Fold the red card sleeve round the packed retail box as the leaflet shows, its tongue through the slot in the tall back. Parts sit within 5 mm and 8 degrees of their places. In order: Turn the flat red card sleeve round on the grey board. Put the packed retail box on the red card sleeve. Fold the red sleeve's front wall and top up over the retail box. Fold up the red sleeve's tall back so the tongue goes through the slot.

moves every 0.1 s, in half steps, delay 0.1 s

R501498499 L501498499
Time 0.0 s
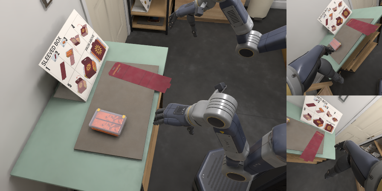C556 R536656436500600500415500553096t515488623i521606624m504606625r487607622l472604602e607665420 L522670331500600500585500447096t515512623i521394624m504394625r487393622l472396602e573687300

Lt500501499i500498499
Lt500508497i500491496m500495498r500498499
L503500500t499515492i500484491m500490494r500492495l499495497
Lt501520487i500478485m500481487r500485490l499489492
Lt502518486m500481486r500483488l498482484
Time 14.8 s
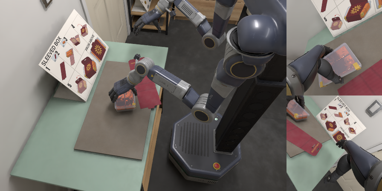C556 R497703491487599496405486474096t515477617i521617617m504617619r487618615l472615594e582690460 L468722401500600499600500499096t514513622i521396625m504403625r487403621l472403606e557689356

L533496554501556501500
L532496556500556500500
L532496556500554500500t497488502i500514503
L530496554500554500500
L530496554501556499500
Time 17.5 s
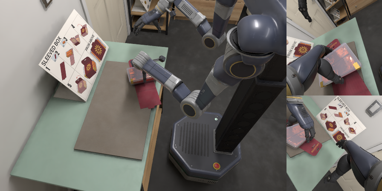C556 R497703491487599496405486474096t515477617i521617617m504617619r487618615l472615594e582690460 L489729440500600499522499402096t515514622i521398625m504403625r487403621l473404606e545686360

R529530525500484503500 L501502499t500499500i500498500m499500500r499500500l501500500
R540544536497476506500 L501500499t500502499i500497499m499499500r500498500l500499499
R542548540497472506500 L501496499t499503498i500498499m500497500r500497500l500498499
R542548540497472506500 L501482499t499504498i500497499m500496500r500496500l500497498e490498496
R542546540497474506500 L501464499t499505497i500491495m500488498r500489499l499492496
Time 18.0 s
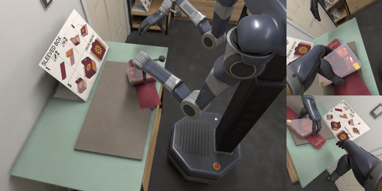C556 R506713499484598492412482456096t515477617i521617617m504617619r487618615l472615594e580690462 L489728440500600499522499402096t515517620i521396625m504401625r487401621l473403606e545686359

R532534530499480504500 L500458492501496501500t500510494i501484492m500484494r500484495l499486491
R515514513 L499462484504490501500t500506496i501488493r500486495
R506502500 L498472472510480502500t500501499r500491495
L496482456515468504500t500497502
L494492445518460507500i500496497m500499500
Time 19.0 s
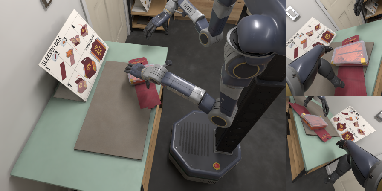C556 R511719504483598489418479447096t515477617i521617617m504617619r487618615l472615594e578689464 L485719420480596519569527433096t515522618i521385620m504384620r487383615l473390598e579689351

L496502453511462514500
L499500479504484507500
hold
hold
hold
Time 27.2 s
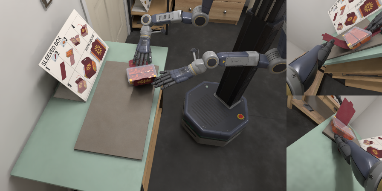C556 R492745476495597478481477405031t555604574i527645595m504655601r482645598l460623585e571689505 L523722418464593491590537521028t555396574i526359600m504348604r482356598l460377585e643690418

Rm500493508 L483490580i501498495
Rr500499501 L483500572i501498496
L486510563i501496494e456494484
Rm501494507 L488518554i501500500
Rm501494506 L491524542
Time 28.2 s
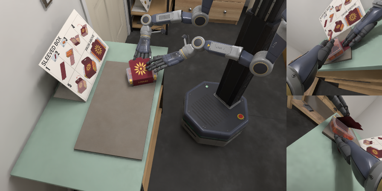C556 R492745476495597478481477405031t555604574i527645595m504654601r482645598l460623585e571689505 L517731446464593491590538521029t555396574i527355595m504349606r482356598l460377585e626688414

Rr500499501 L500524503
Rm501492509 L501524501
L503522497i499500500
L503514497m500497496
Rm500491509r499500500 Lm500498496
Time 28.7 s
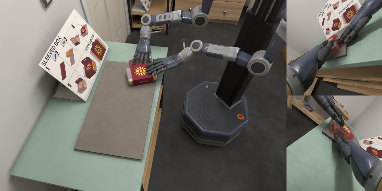C556 R492745476495597477481477405031t555604574i527645595m504654601r483645598l460623585e571689505 L517737447463592491590538521029t555396574i527357597m505347603r482356598l460377585e625687414

L501504499501500499500m499499497
Lm499499497
R504504501 Lm499499497
R504490507506502497500 Lm499499497
R504478518506506497500r501500500 L501502496m499499496
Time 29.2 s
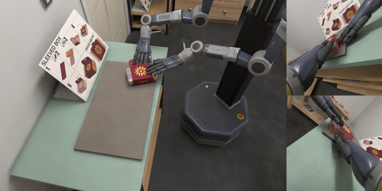C556 R492744477495597478480478405030t555604574i527645595m504652603r482645598l460623585e571689505 L516737447462592491590539521030t555396574i526357597m504346602r482355597l460377585e625687414

R505480548 Lm499498495
R509490578m500495504 Li500500501m500500497
R509496589 Li500501501
R509500586m500502498 Li500501501m501500502
R509504572m500502498 Lm500499501
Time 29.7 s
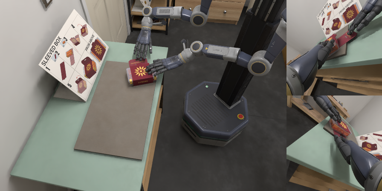C556 R494742496495598479478479405027t555604574i527645595m505646609r483645598l460623585e569689507 L517738446463592491590538521031t555396574i526356596m504345598r482355597l460377585e625687414

R506508555m500503497 Lm500501503
R505518531m500505496 Lm500502503
R503522511500502500500m500505496 Li501501501
R503518497m500504496
R504508487 Li501501502
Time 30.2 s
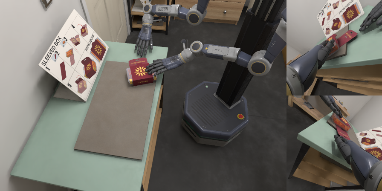C556 R495746504495598479477479405030t555604574i527645595m505652604r483645598l460623585e566688508 L516738446463592491590538521031t555396574i527357596m504345601r482355597l460377585e625687414

R509502480 Li500501502
R507498479 Lr500501502
R505490482 Li500500501m500502502
R504482485
R504476487 Lm500502502r500503504
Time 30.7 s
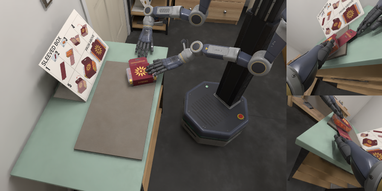C556 R496745499495598480477479405030t555604574i527645595m504653602r483645598l460623585e569689507 L516738446463592491590538521030t555396574i527356597m504346601r482355597l460377585e625687414

R506470486i500499501 Lr501504505
R507464479i500498502m500501499 Li500501501m500502502r500501501
R508462470i500499501 Li500500499m500502502r501504504
R509462463i500500499 Li500501500m500502502r500500499
R509466461i500500499 Li500499498r500500498
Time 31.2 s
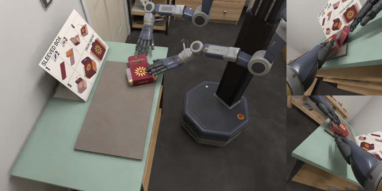C556 R497736493495598480477479405030t555604574i527643597m504653602r483645598l460623585e574689506 L516737446462592491590539521029t555396574i527358599m504347602r483357600l460377585e625687414

R509472461i500500499 Li500499498m500502502r500499497
R510478462i499500500 Li500499497r500499497
R509484466i500501500 Li500499497r500499497
R508488470 L504504499i500498496m500501501r500499496
R507492476 Lm500500501r500499495
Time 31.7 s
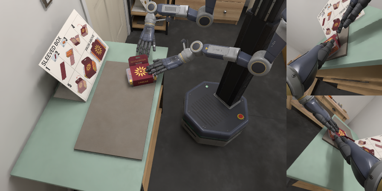C556 R499730483495598480477479405030t555604574i527644597m504653602r483645598l460623585e578690505 L516737446463592491590539521029t555396574i527357598m504347602r482355598l460377585e625688414

R507494479i500501499 Li500498495r500499495
R506494480i500499500 Li500500499r500498495
R504496485i500500499 Li500501502r500498499
R503498492i500499500 Li500501502m500501502r500500503
Rm501501499 Li500501502r500498500
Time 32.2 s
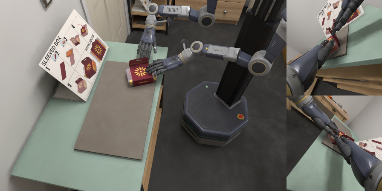C556 R500729479495598480477479405029t555604574i527643596m503653603r483645598l460623585e580690505 L517738446463593491590538521031t555396574i527356596m504345601r482353594l460377585e625688414

Li500500501r500501503
Rm502501498 Lm501503503r500502503
R503498500i500501500 L503498500m501503503
R500490517 L509480497m501502502
R497482537m502501499 L518460493
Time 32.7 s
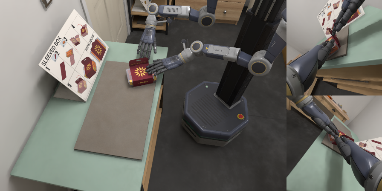C556 R500729480495598479477479405030t555604574i527644596m505653601r483645598l460623585e579690505 L517736446463593491590538521029t555396574i527356597m504350606r482355598l460377585e626688414

R494472548m500501500 L534446489m500498497
R494462554m499500501 L550440482500502500500
R493454556 L561440477
R492448558 L567440474500502500500
R492444561 L570442474500504500500
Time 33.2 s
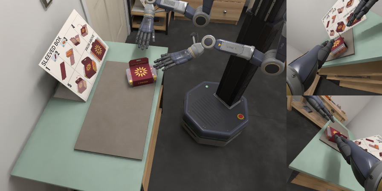C556 R497718495495598479477479405030t555604574i527644597m504654602r483645598l460623585e571689506 L531720441463593492591537520028t555396574i527356597m505351607r482355598l460377585e646690418

R493446556 L567444474m500496496
R497466537 L543464484
R500488511 L516488493
Lm500496495
Lm500498497
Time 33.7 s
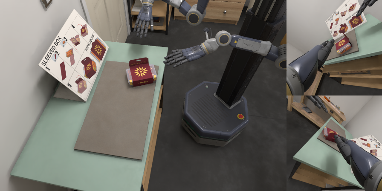C556 R496711503495598479477479405030t555604574i527644597m504654602r483645598l460623585e565688508 L540712437463593493591538519030t555396574i527356597m505348604r482355598l460377585e657688423

Lm500498497
Lm500498497
Lm500497497
hold
L503500500
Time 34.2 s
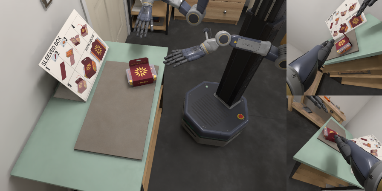C556 R496711503495598480477479405030t555604574i527644597m504654602r483645598l460623585e565688508 L540712437463593492591538519030t555396574i527356597m505346602r482355598l460377585e657688423

Lm500499498
Lm500500499
Lm500501501
hold
hold
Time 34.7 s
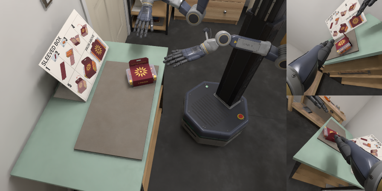C556 R496711503495598480477479405030t555604574i527644597m504654602r483645598l460623585e565688508 L540712437463593492591537519030t555396574i527356597m505346602r482355598l460377585e657688423

hold
hold
hold
hold
hold
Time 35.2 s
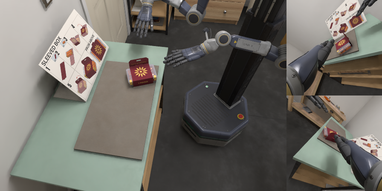C556 R496711503495598480477479405030t555604574i527644597m504654602r483645598l460623585e565688508 L540712437463593492591537519030t555396574i527356597m505347602r482355598l460377585e657688423

hold
hold
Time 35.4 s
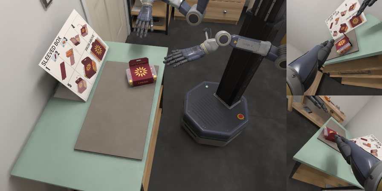C556 R496711503495598480477479405030t555604574i527644597m504654602r483645598l460623585e565688508 L540712437463593492591537519030t555396574i527356597m505347602r482355598l460377585e657688423

hold
hold
hold
hold
hold
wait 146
done
